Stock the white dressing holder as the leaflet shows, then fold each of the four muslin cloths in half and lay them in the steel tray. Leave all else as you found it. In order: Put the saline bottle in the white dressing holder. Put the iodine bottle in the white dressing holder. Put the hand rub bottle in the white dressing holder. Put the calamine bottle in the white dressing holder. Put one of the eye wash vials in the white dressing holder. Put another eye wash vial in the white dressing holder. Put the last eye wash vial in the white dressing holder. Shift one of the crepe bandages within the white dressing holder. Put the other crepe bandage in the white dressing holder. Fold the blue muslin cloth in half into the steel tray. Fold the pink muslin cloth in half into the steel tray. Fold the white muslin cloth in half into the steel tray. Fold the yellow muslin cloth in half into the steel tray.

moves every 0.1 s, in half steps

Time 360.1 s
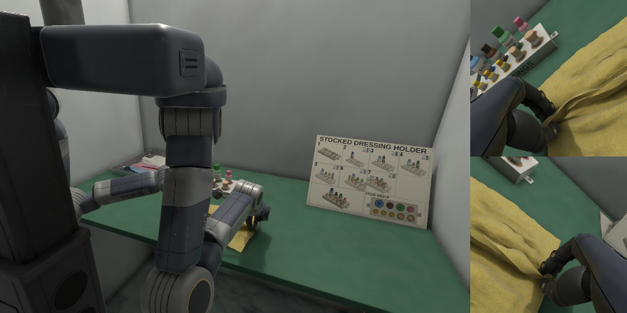C522 R517636424502600506534494594000t515542623i524553626m506558623r490543556l478541551e478595325 L467636442502600505467506406001t517461623i523444625m506446624r490457556l478458551e381606401

R497486499502500499500 L497486499503500501500
R499484498504500498500 L497482499504500500500t500492498
R499480498 L499480498504500498500i499505498m500504498
R499476498504500498500 L498478496504500498500t500491497
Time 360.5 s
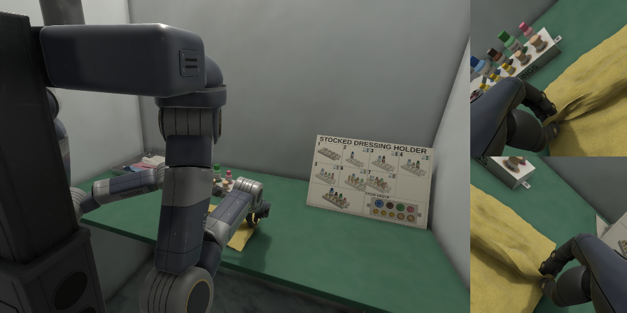C522 R517632424503600508534492594000t515542623i524553626m506558623r490543556l478541551e478595324 L467633442503600508467508406000t517461623i524445625m506446624r490457556l478458551e382606402

R497474499504500500500 L498474496504500498500
R499470498504500500500 L499470498504500498500m500504499
R499474498504500498500 L497474499504500498500
hold
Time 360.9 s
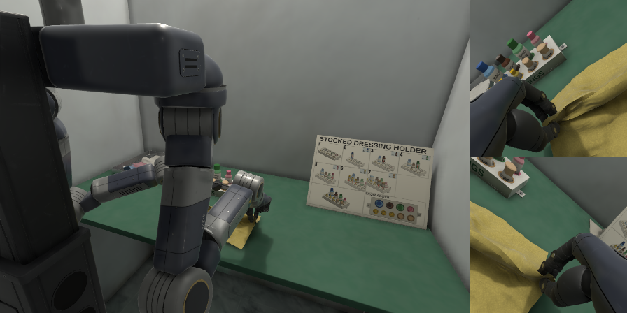C522 R517626424504599511534488593000t515542623i524553626m506558623r490543556l478541551e477594324 L467627442504599510467511406000t517461623i524445625m506447624r490457556l478458551e383606402

Lm500504498
hold
hold
hold
R498480501504500498500 L500480500504500498500
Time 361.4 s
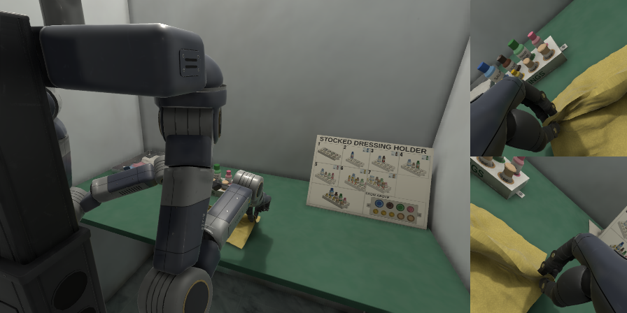C522 R517626424504599511533488593000t515542623i524553626m506558623r490543556l478541551e477594324 L467626442504599511467511406000t517461623i524445625m506447624r490457556l478458551e383606402

R499462503505500497500 L499462503506500499500
R499456503507500496500 L499456503508500498500
R499456503508500498500 L497458504507500496500
R497458504508500498500 L496458505507500496500i499505498
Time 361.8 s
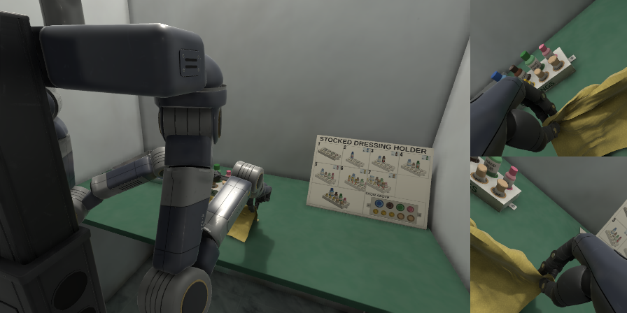C522 R517616425506598517533482593000t515542623i524553626m506558623r490543556l478541551e477595325 L467617443506599516467517407000t517461623i524445625m506447624r490457556l478458551e385606403

R492458506507500496500 L494456505508500498500
R489456510507500496500 L489456510510500497500
R485454514510500497500 L485456514510500497500
R480454519510500497500 L480456519510500497500
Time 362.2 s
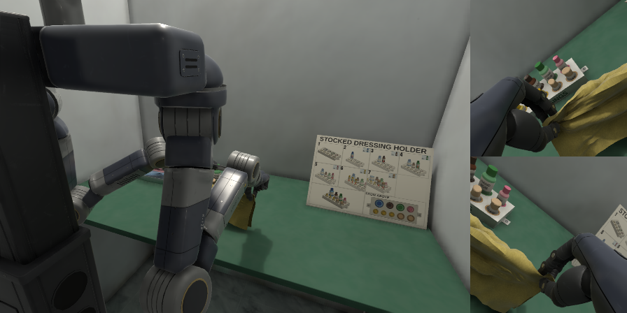C522 R515607428508597523533476591000t515542623i524553626m506558623r490543556l478541551e477596327 L465607446508597523467524409000t517461623i524445625m506447624r490457556l478458551e386605404

R477456521509500495500 L478456523509500495500
R471460526510500497500 L472460523509500495500
R464466527508500498500 L464466527510500497500
R454474533505500497500 L454474533
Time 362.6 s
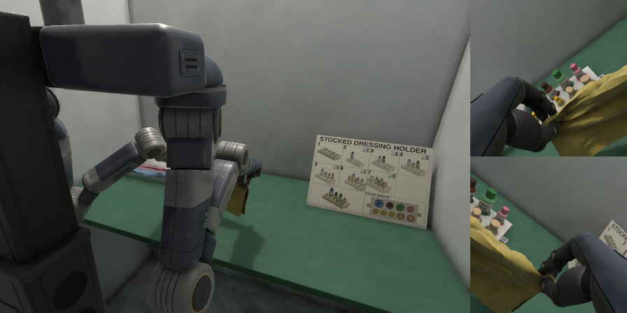C522 R509599434510595529532469590000t515542623i524553626m506557623r490543556l478541551e478598332 L459599452510595529468531411000t517461623i524445625m506447624r490457556l478458551e384606403

R441482539505500497500 L443482538504500498500
R436488542 L438490541504498498500
R435492540504498498500 L435492540504500498500
R437494539504498498500 L435492540504500498500
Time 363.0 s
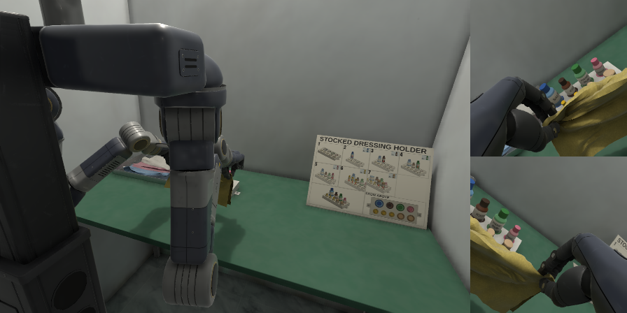C522 R495596444512594532531466589000t515542623i524553626m506557623r490543556l478541551e481602339 L445597461511594531468533411000t517461623i524445625m506447624r490457556l478458551e376606397

R437494539504500500500 L437494539506500499500
R437492539504500500500 L437494539
R437494539504500498500 L437494539504500498500
R436494537504500498500 L437492539504498498500
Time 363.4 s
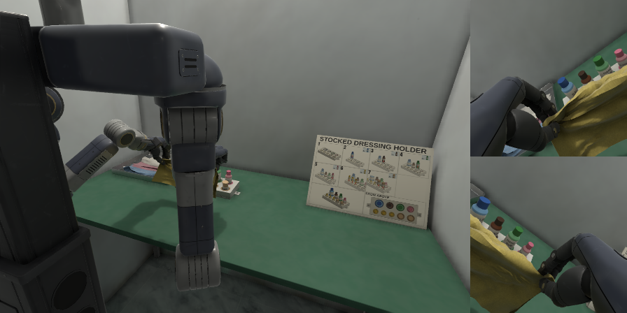C522 R481595453512593534531463588000t515542623i524553626m506557623r490543556l478541551e482605350 L431595470512593534469536412000t517461623i524445625m506447624r490457556l478458551e371605390

R438494536 L436494537504498500500
R439496531 L438496532
R440498528 L440498528502500499500
R441500526 L441498526
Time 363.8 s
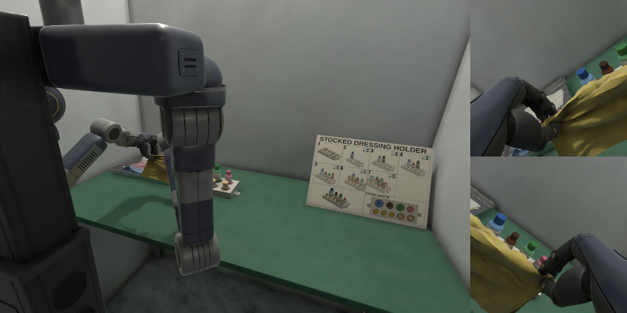C522 R468595460513593535531463588000t515542623i524553626m506557623r490543556l478541551e480606362 L418595478512593535469538413000t517461623i524445625m506447624r490457556l478458551e370604385

R443500525 L441498526
R442498523 L443498525
R441498526 L443500525
R441500526 L441500526
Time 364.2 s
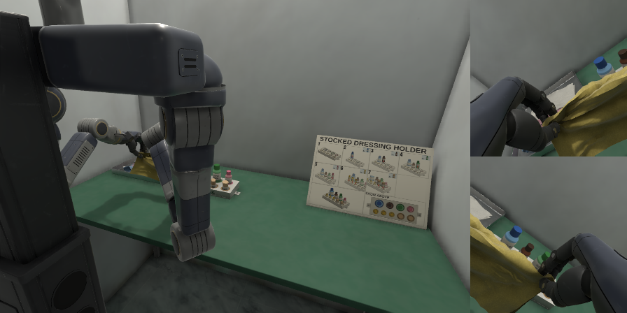C522 R455594466513593535531463588000t515542623i524553626m506557623r490543556l478541551e476605373 L405595484513593536469538413000t517461623i524445625m506447624r490457556l478458551e374604384

R446500521 L445500524
R468498512 L466498513
hold
R501498497
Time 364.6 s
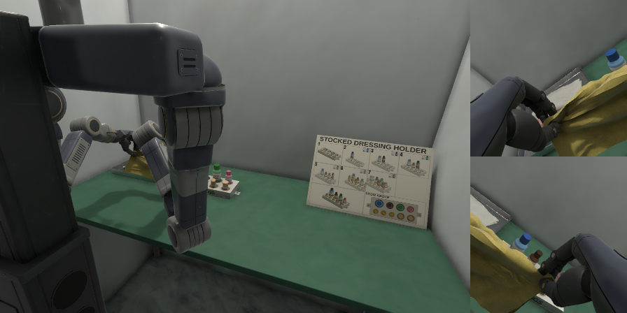C522 R449594469513593535531463588000t515542623i524553626m506557623r490543556l478541551e473604378 L399595487513593536469538413000t517461623i524445625m506447624r490457556l478458551e376605386

hold
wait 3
L502500499
hold
hold
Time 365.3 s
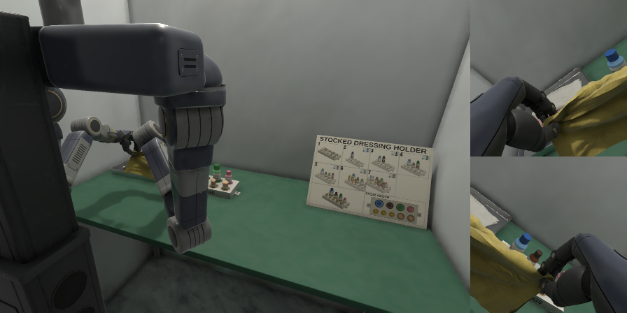C522 R449594469512593535531463588000t515542623i524553626m506557623r490543556l478541551e473604378 L399595487512593536469538413000t517461623i524445625m506447624r490457556l478458551e376605386

hold
hold
B500503500
B500513500
R499500498 B500526500
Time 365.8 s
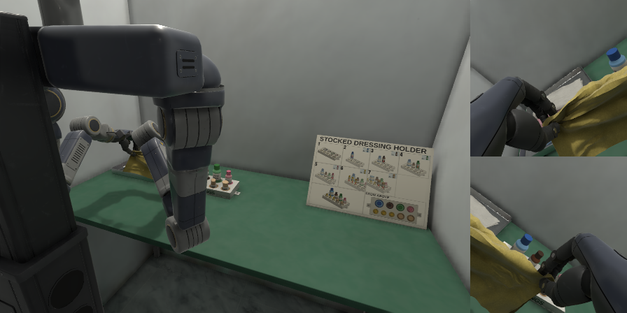C522 R447594469512593535531463588000t515542623i524553626m506557623r490543556l478541551e471604379 L397594488512593536469538413000t517461623i524445625m506447624r490457556l478458551e374605387

B500539500
B500549500
L491502500 B499555500
B499557500
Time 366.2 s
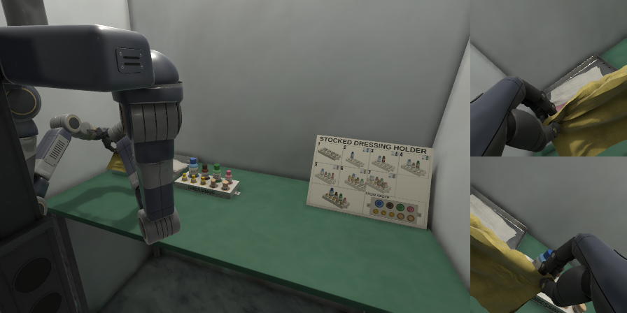C522 R424595477512593535531463588000t515542623i524553626m506557623r490543556l478541551e452604385 L375595495512593535470538412000t517461623i524445625m506447624r490457556l478458551e355605393

R503498496 B499555501
B500550501
B500541500
B500529500
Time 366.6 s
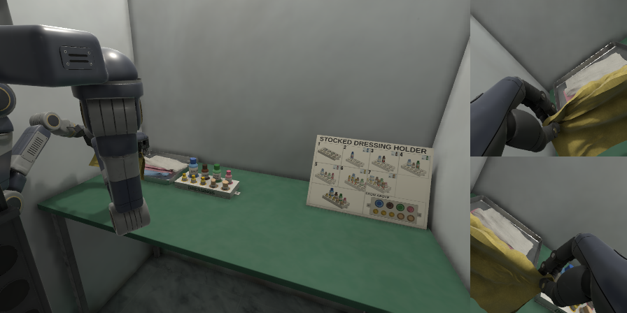C522 R404595484513593535531463588000t515542623i524553626m506557623r490543556l478541551e431604392 L354595502513593535470538412000t517461623i524445625m506447624r490457556l478458551e334605400

B500516500
hold
hold
hold
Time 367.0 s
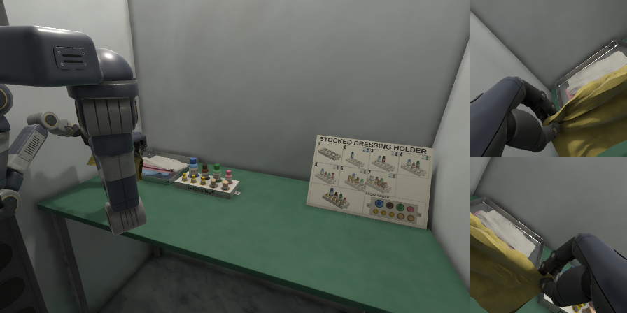C522 R404595484512593535531463588000t515542623i524553626m506557623r490543556l478541551e427604393 L354595502512593536469538413000t517461623i524445625m506447624r490457556l478458551e330605402

hold
hold
hold
hold
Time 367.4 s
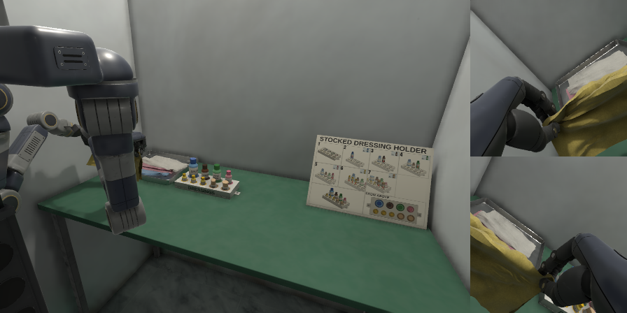C522 R403595484512593535531463588000t515542623i524553626m506557623r490543556l478541551e427604394 L353595502513593536470538413000t517461623i524445625m506447624r490457556l478458551e330605402

hold
hold
hold
hold
E506498
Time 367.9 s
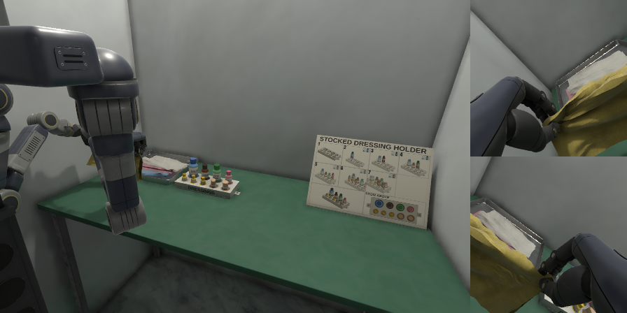C522 R403595484512593535531463588000t515542623i524553626m506557623r490543556l478541551e427604394 L353595502512593536470538413000t517461623i524445625m506447624r490457556l478458551e330605402

E528494
E555489
E573485
E570486
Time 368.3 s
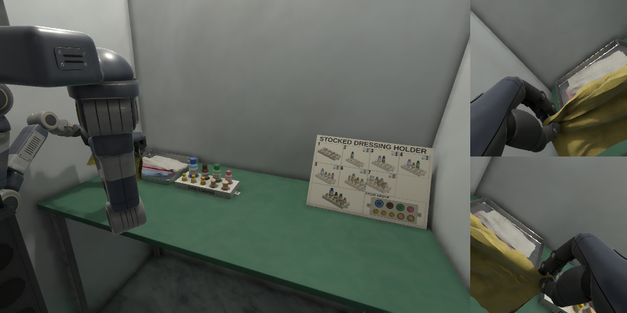C522 R403595484512593535531463588000t515542623i524553626m506557623r490543556l478541551e427604394 L353595502512593536469538413000t517461623i524445625m506447624r490457556l478458551e330605402

E547491
hold
hold
hold
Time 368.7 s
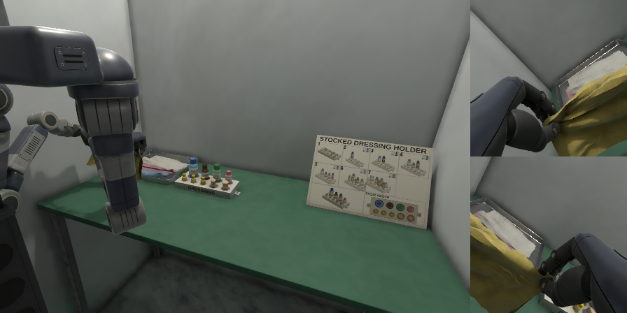C522 R403595484512593535531463588000t515542623i524553626m506557623r490543556l478541551e427604394 L353595502512593536469538413000t517461623i524445625m506447624r490457556l478458551e330605402

hold
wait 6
R512500529504500500500 L512498529504500500500
R523500560506500497500 L523498560506500497500
R529500573506500497500 L529500573506500497500
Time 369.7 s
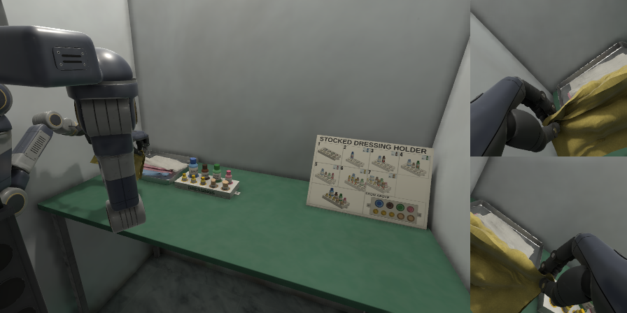C522 R405595491513592537530461587000t515542623i524553626m506557623r490543556l478541551e426604396 L355595509513592537470540413000t517461623i524445625m506447624r490457556l478458551e333606408

R529498571508500499500 L527500571508500499500
R527498569508500499500 L527498569508500499500
R526498567508500497500 L526496567508500497500
R526498567508500497500 L526496567508500497500
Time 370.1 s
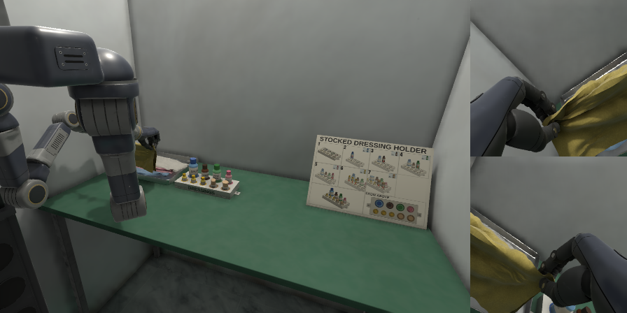C522 R411595507515590541530456585000t515542623i524553626m506557623r490543556l478541551e425602404 L362595525515590542470544415000t517461623i524445625m506447624r490457556l478458551e338606420

R527500569508500497500 L526498567508500497500
R526500567508500497500 L526500567508500497500
R526502563508500499500 L524502566508500499500
R524504562506500499500 L524504562506500499500
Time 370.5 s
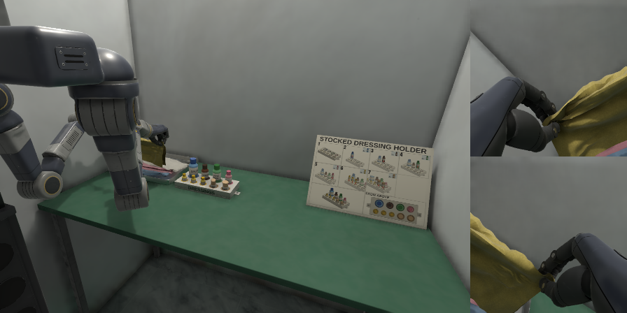C522 R417595523516588545529452583000t515542623i524553626m506557623r490543556l478541551e425599411 L367595541516587546471549418000t517461623i524445625m506447624r490457556l478458551e343603431

R521504560506500499500 L523504558506498497500
R523504558506500499500 L521504558506498497500
R523504558506500497500 L523504558506500499500
R523504558506500497500 L523504558506500499500
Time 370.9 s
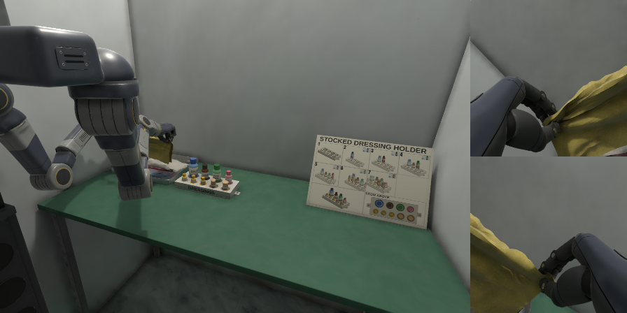C522 R422596537518586548529449581000t515542623i524553626m506557623r490543556l478541551e426594419 L372597555517586549472552419000t517461623i524445625m506447624r490457556l478458551e347600440

R521506558506500499500 L523506558506500497500
R521508554 L521506554
R520508546504500500500 L518506548504500500500
R517508538 L515508540
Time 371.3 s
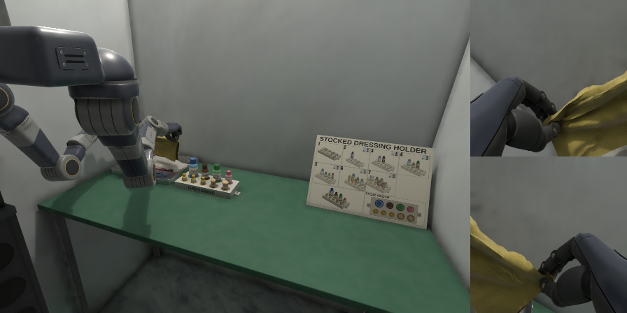C522 R427598549518584551528446579000t515542623i524553626m506557623r490543556l478541551e426589427 L377599568518584551472554421000t517461623i524445625m506447624r490457556l478458551e350596449

R514508535 L512510533
R512508533502500500500 L512510531502500500500
R512510531 L514510533
R514512531502500500500 L512510533504500500500
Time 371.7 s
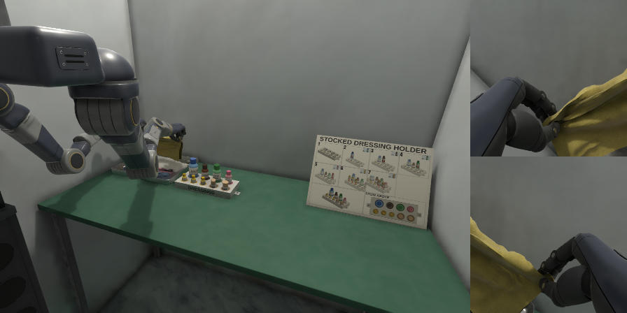C522 R429601558518584551528446579000t515542623i524553626m506557623r490543556l478541551e427583433 L380601576518583552472555421000t517461623i524445625m506447624r490457556l478458551e351592454

R514510531 L512510529
R508506517502500500500 L508506517
hold
L500496496
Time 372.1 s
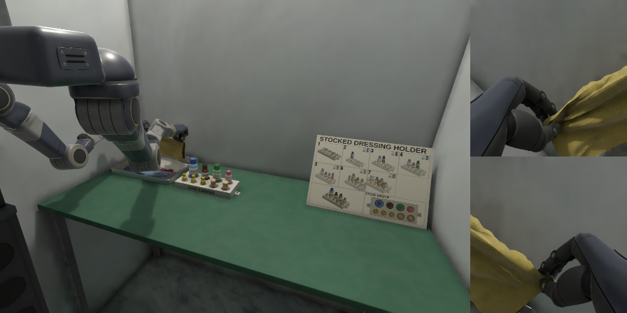C522 R431603562519583552528445578000t515542623i524553626m506557623r490543556l478541551e428580437 L381603580518583553472556422000t517461623i524445625m506447624r490457556l478458551e351590458

hold
hold
hold
hold
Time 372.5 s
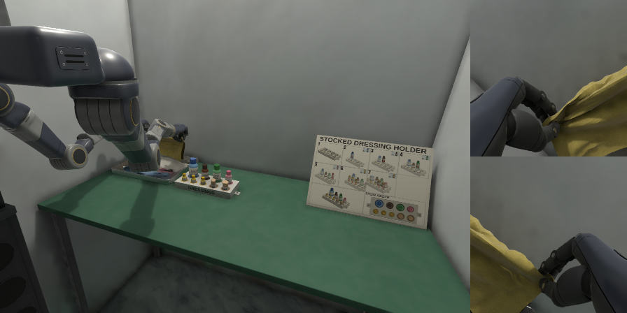C522 R431603562519583552528445578000t515542623i524553626m506557623r490543556l478541551e428580436 L381603580518583553472556422000t517461623i524445625m506447624r490457556l478458551e351590458

hold
hold
hold
hold
